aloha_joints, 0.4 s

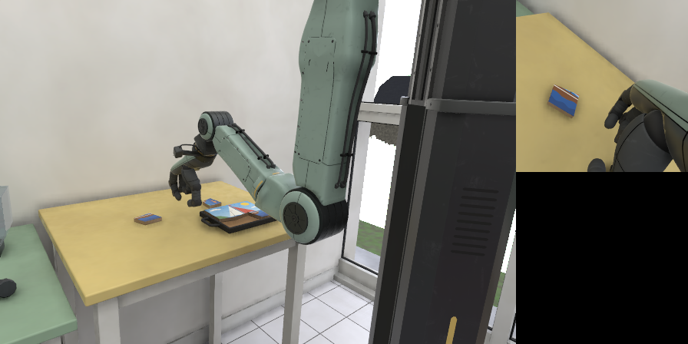R joints 39 -4 122 -1 -81 1, 440 -271 816, -1 0 -100, 77 -64 -1, 30, tips 21 22 129, 22 91 131, 8 53 88, -13 48 79. Torso joints 615. Camera 94 597 1138, 16 -96 -24, -98 -17 4
[0.682, -0.073, 2.126, -0.012, -1.413, 0.009, 0.26, 0.021, 0.022, 0.129, 0.022, 0.091, 0.131, 0.008, 0.053, 0.088, -0.013, 0.048, 0.079, 0.615]

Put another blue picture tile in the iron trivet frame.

[0.551, 0.055, 1.910, 0.019, -1.318, -0.029, 0.26, 0.021, 0.022, 0.129, 0.022, 0.090, 0.131, 0.008, 0.052, 0.089, -0.013, 0.048, 0.080, 0.616]
